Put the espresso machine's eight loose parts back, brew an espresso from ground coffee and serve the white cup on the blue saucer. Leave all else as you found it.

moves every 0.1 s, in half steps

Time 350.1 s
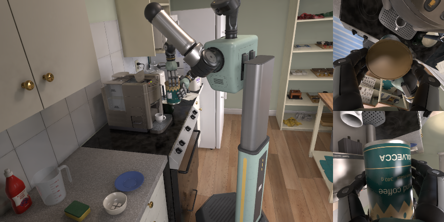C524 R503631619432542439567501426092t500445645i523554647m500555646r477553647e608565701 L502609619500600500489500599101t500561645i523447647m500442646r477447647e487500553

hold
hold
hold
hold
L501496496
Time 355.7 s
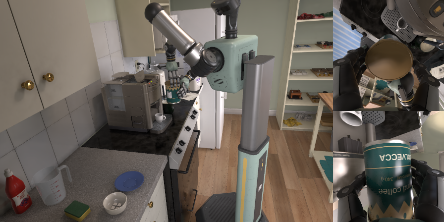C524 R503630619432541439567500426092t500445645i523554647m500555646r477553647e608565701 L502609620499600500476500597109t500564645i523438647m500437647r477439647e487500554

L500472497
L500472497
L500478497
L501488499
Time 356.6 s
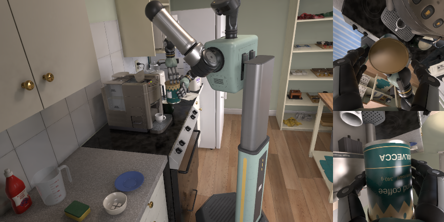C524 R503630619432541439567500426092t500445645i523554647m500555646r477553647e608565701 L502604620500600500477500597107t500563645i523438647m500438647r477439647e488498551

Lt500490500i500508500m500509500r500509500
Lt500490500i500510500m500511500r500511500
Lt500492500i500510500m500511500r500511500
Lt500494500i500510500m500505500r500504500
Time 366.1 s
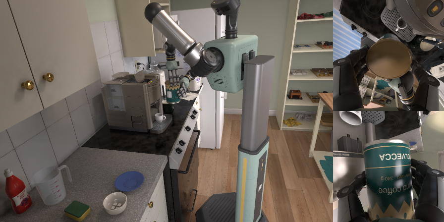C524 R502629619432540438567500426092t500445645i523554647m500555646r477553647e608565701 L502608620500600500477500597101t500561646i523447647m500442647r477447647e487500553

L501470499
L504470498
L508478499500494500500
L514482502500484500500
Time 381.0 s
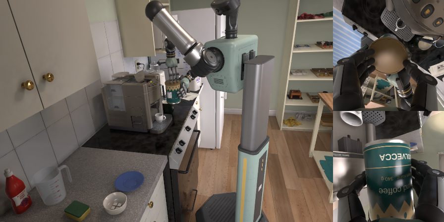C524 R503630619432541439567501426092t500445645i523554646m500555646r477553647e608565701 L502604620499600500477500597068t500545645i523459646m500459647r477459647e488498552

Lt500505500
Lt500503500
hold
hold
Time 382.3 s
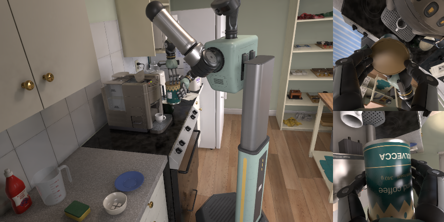C524 R503631619432541439567500426092t500445645i523554647m500555646r477553647e608565701 L502606620499600500477500597072t500546645i523455647m500456647r477456647e488499553

L501518496
L501518496t500499501
L501518496
L501520496i500502500r500501500
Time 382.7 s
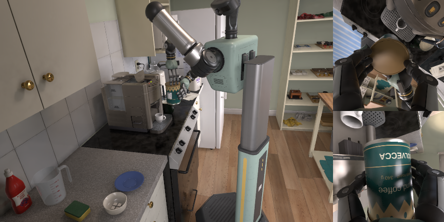C524 R503632619432541439567500426092t500445645i523554647m500555646r477553647e608566701 L502607620499600500477500597072t500545645i523455646m500455646r477455647e488499553

hold
Li500503500
Lm500502500
Lr500502500
Li500504500
L501514496
L502492494i500504501m500502501
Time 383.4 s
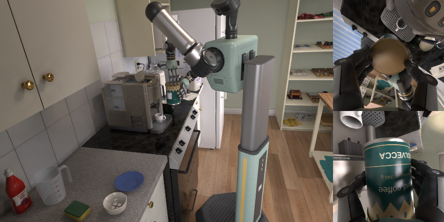C524 R503632619432541439567500426092t500445645i523554647m500555646r477553647e608566701 L502607620499600500477500597073t500546645i523455646m500455646r477455646e488499553

L502466494
L503448497i500504501
L503442497i500501500r500500501
L503462497t500500499i500498500m500499500
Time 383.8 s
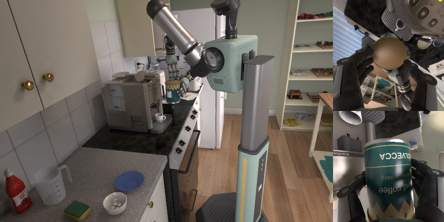C524 R502629619432540439567500426092t500445645i523554647m500555646r477553647e608565701 L502599620499600500478500597070t500545645i523458647m500457647r477457646e490496549

Lr500499500
Lt500501500
hold
hold
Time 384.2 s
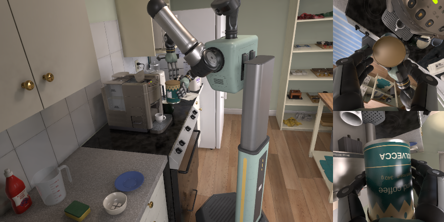C524 R502630619432541439567500426092t500445645i523554647m500555646r477553647e608565701 L502596620499600500477500597072t500546645i523457647m500456647r477456647e491495548

hold
Lt500495501i500501501m500501501r500502501
Lt500476505i500509505m500509505r500509505
Lt500453503i500521508m500521508r500521508
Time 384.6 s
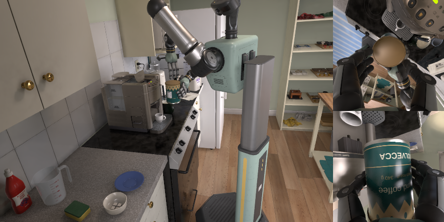C524 R503630619432541439567500426092t500445645i523554647m500555646r477553647e608565701 L502596620499600500477500597065t500540647i523458649m500458649r477458648e491495548

Lt500435493i500528507m500528507r500528507
Lt500434480i500524504m500524504r500524504
Li500515501
Lt500472484i500506500m500508500
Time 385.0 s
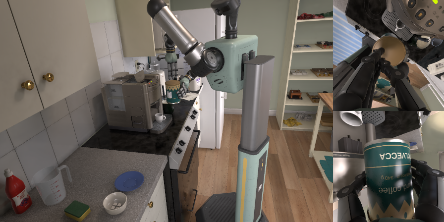C524 R503630619432541439567500426092t500445645i523554647m500555646r477553647e608565701 L502596620499600500477500597000t500482644i523484656m500471658r477484656e491495548

Lt500482488i500503499m500510499r500504499
Lt500494495i500509492m500522491r500512491
Lt500508500i500508476m500524474r500509476
Lt500519501i500502460m500522458r500501461
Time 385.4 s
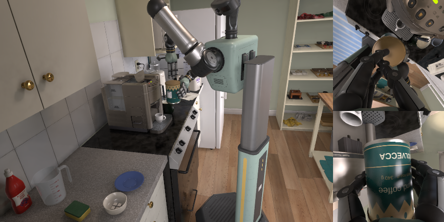C524 R503630619432541439567500426092t500445645i523554647m500555646r477553647e608565701 L502596620499600500477500597000t500481643i523496646m500473653r477498646e491495548

Lt500518501i500495465m500515460r500492465
Lt500517503i500492480m500515468r500490478
Lt500506499i500494494m500505484
Lt500507501i500496497m500499497r500496497
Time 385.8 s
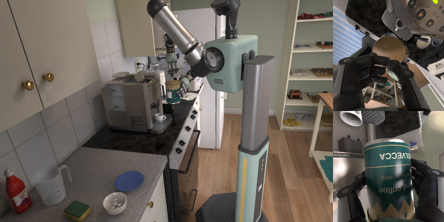C524 R503630619432541439567500426092t500445645i523554647m500555646r477553647e608565701 L502596620499600500477500597000t500497643i523491612m500487613r477491610e491495548

Li500498496m500500496
R508496521500506500500 L476488503502506507500t500504502i500499497m500501496r500499499
R518494564500518500500 L433468516504518514500t500501501m500502496e507494501
R526492595500528500500 L404456524504526520500t500500501e502498504
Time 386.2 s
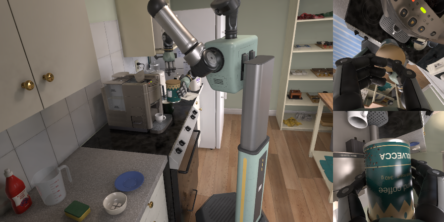C524 R504630625429541443562500422092t500445645i523554647m500555646r477553647e614565702 L495593621495600502484498599000t500501644i523489608m500487609r477489608e492494548

R528492602500530500500 L396456531504530522500e492508509
R529492600500530500500 L393462531503530524500e485518516
R526494600500530500500 L391466532503528524500t500499501m500501500e494512522
R523494601501530501500 L388472537502528525500e493516529
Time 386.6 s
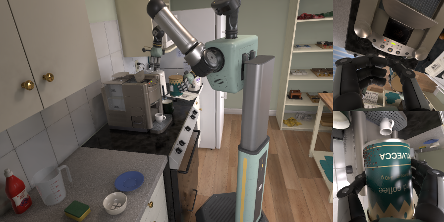C524 R510628649417541461543500410092t500445645i523554647m500555646r477553647e633564701 L471585629479598507506494600000t500501645i523489608m500488609r477489608e490496550

R525492599501530501500 L389480541499528526500t500499500e489522536
R526492598500530500500 L398490540500526524500e486528541
R524492596500528500500 L413498538500524521500e484530536
R523492589500526500500 L428504533498520520500e485530535
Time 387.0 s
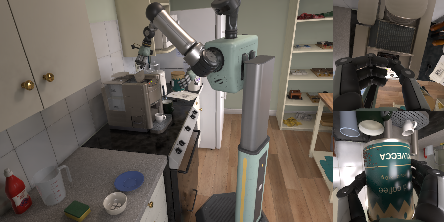C524 R515627671411541480522500402092t500445645i523554647m500555646r477553647e647563698 L449582639465593512526497597000t500500645i523489608m500489609r477489608e487501557

R519492573500522500500 L446506527500514516500e485530532
R515494559501520499500 L466504518499510510500e486526522
R511494545501516499500 L486502504
R507494528501510501500
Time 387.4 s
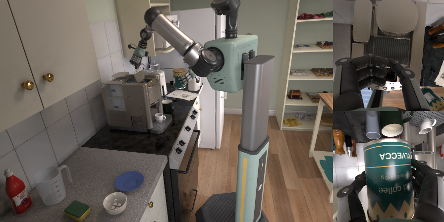C524 R517627685409541492508500400092t500445645i523554647m500555646r477553647e653563696 L441583643460590514533500594000t500500645i523489608m500489609r477489608e485505561

R505496510
hold
hold
hold
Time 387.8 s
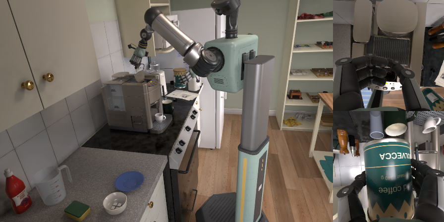C524 R518626688409541495505500400092t500445645i523554647m500555646r477553647e653563696 L441583643459590514533500594000t500500645i523489608m500489609r477489608e485505561

hold
hold
hold
R501496493 L500500494
hold
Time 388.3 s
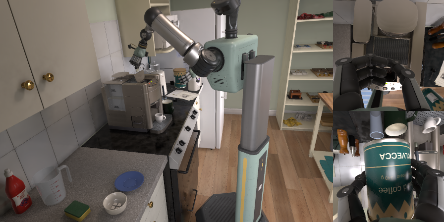C524 R518626688409541495505500400092t500445645i523554647m500555646r477553647e653563696 L441583643459590514533500594000t500500645i523489608m500489609r477489608e485506561

hold
hold
L497522497501500501500
L494542498
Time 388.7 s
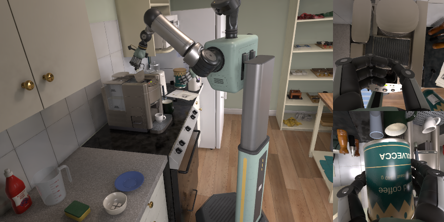C524 R518626687409541495505500400092t500445645i523554647m500555646r477553647e653563696 L440587643459590514533500594000t500500645i523489608m500489609r477489608e484506561

R500498497 L504542493
L515526489
L528512487
L532502485
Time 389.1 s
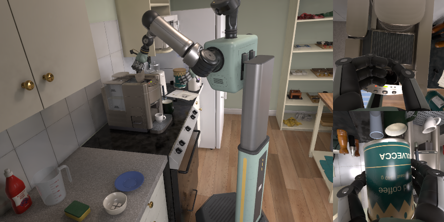C524 R518626688409541495505500400092t500445645i523554647m500555646r477553647e653563696 L444592642459590515533500594000t500500645i523489608m500489609r477489608e482508560

L533496484
L533496484
L532498485
L534498485
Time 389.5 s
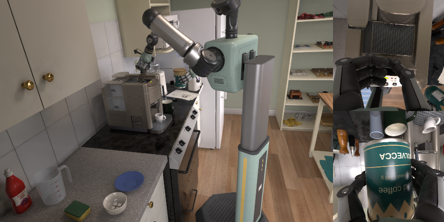C524 R518626688409541495505500400092t500445645i523554647m500555646r477553647e653563696 L451592639459590515533500594000t500500645i523489608m500489609r477489608e482506558

L543494482
L551490478
L555490477
L551492478
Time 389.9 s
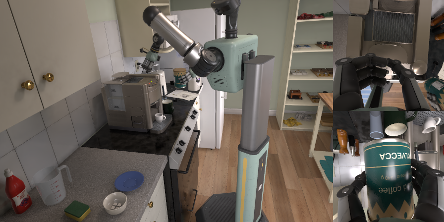C524 R518626688409541495505500400092t500445645i523554647m500555646r477553647e653563696 L462590636459590515533500594000t500500645i523489608m500489609r477489608e484504555

L530494484
hold
hold
hold
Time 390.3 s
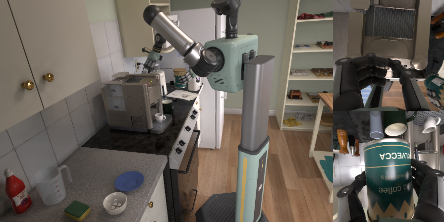C524 R518626688409541495505500400092t500445645i523554647m500555646r477553647e653563696 L464590635459590514533500594000t500500645i523489608m500489609r477489608e484503555

L507514468e495500482
L512528438e483502461
L511534427e476506455
L510532431
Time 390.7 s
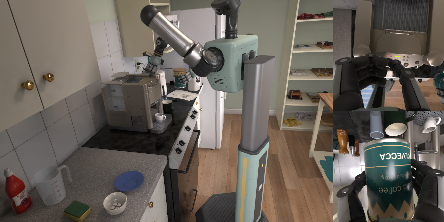C524 R518626687409541495505500400092t500445645i523554647m500555646r477553647e653563696 L466596623459590515533500594000t500500645i523489608m500489609r477489608e481503548

L508530443501500499500
L505526459
L498526475
L495526485
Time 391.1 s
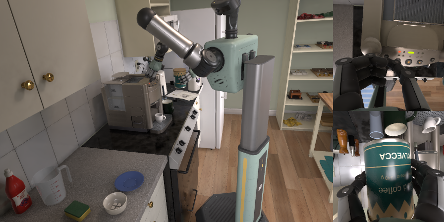C524 R518626687409541495505500400092t500445645i523554647m500555646r477553647e653563696 L466602616459590515533499594000t500500645i523489608m500489609r477489608e478505542

L493524493
L494522498
L494516498
L494510498
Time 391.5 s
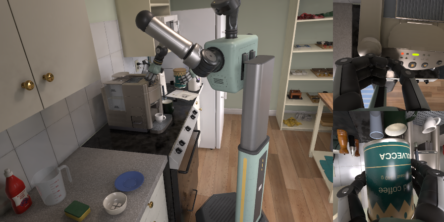C524 R518626688409541495505500400092t500445645i523554647m500555646r477553647e653563696 L465607616459590515533499594000t500500645i523489608m500489609r477489608e476508543

L496508499
L496510499
L497510497
L496510496t500501501
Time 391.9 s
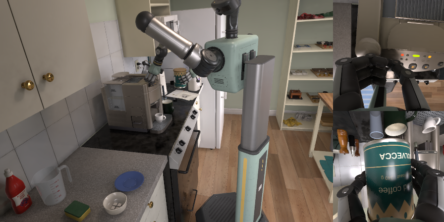C524 R518626688409540495505500400092t500445645i523554647m500555646r477553647e653563696 L464608616459590515533499594000t500498644i523489608m500489609r477489608e475509543

L496512496
L497506495
L504488490t500503503
L515468489t500504503e517478493
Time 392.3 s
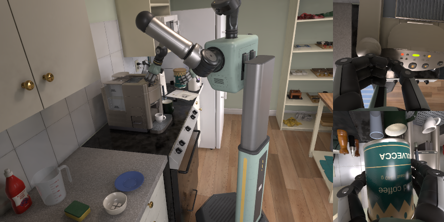C524 R518626688409541495505500400092t500445645i523554647m500555646r477553647e653563696 L465606616459590515533499594000t500499645i523489608m500489609r477489608e475509543

L528458501
L539460516t500501500
L543470527t500500499
L539480532t500499499
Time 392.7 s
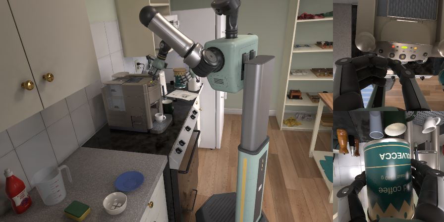C524 R518626687409541495505500400092t500445645i523554647m500555646r477553647e653563696 L473599620459590515533499594000t500501645i523489608m500489609r477489608e480503546

L522490520
hold
hold
L498498493
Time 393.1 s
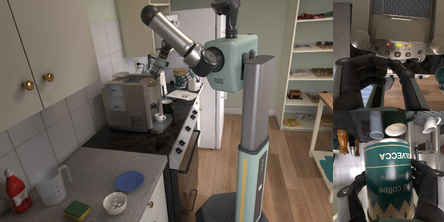C524 R518626688409541495505500400092t500445645i523554647m500555646r477553647e653563696 L474598622459590515533499594000t500500645i523489608m500489609r477489608e482503548

L500500494
L494512498
L489526498
L486530498
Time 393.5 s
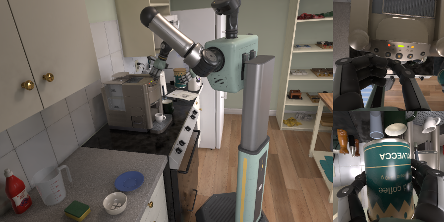C524 R518626688409541495505500400092t500445645i523554647m500555646r477553647e653563696 L473601622459590515533500594000t500500645i523489608m500489609r477489608e480504549

L487524499
L489520498
L491518498
L496514499
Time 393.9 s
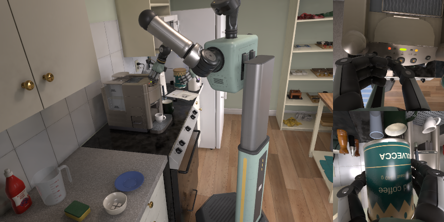C524 R518626687409541495505500400092t500445645i523554647m500555646r477553647e653563696 L470607623459590515533499594000t500500645i523489608m500489609r477489608e478507551

L499510499
L497508497
L494510498
L494510498
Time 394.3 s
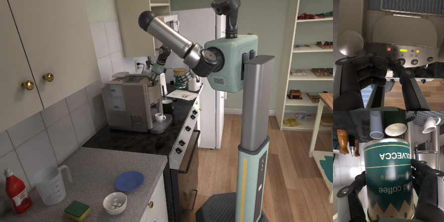C524 R518626688409541495505500400092t500445645i523554647m500555646r477553647e653563696 L470609623459590515533499594000t500499644i523489608m500489609r477489608e478509552

L496510496e503502508
L494510495499500501500t500501501e503502508
L495504493t500502502
L504486490
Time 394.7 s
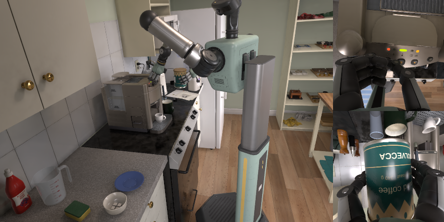C524 R518626688409541495505500400092t500445645i523554647m500555646r477553647e653564696 L470609623459590514533500594000t500499644i523489608m500489609r477489608e478508552

L513464488t500503502
L521450489
L525446487t500501500
L526444488t500499500
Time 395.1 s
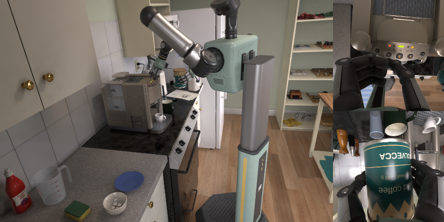C524 R518626687409541495505500400092t500445645i523554647m500555646r477553647e653564696 L474599621459590515533500594000t500501645i523489608m500489609r477489608e481504549

L524450491t500499500
L514470493
hold
hold
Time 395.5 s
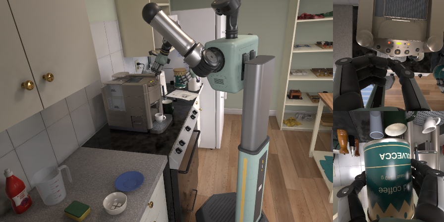C524 R518626688409541495505500400092t500445645i523554647m500555646r477553647e653564696 L476593621459590515533500594000t500500645i523489608m500489609r477489608e484501546

hold
hold
hold
hold
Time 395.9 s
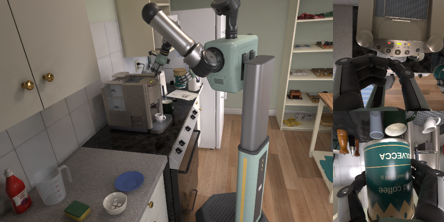C524 R518626688409541495505500400092t500445645i523554647m500555646r477553647e653564696 L476593621459590514533500594000t500500645i523489608m500489609r477489608e484501546

hold
hold
hold
hold
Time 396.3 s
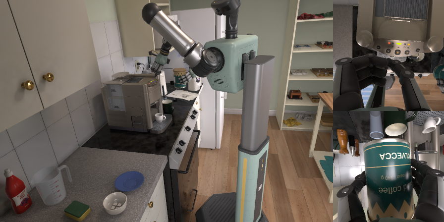C524 R518626688409541495505500400092t500445645i523554647m500555646r477553647e653564696 L476593621459590514533500594000t500500645i523489608m500489609r477489608e484501546

hold
hold
hold
hold
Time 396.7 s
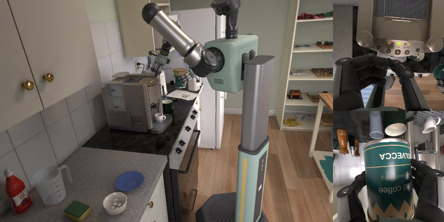C524 R518626688409541495505500400092t500445645i523554647m500555646r477553647e653564696 L476593621459590514533500594000t500500645i523489608m500489609r477489608e484501546

hold
hold
hold
hold
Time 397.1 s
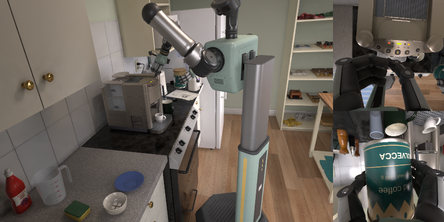C524 R518626688409541495505500400092t500445645i523554647m500555646r477553647e653564696 L476593621459590514533500594000t500500645i523489608m500489609r477489608e484501546

hold
hold
hold
hold
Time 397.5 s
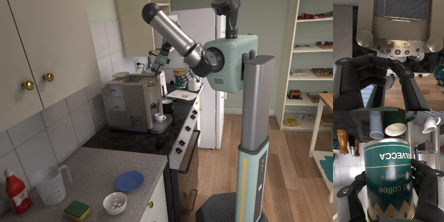C524 R518626688409541495505500400092t500445645i523554647m500555646r477553647e653564696 L476593621459590514533500594000t500500645i523489608m500489609r477489608e484501546

hold
R482522529 L500514479508476491500e488508489
R461548562500502500500 L499530462516452482500e475518477
R452560572500514500500 L495536458519444479500
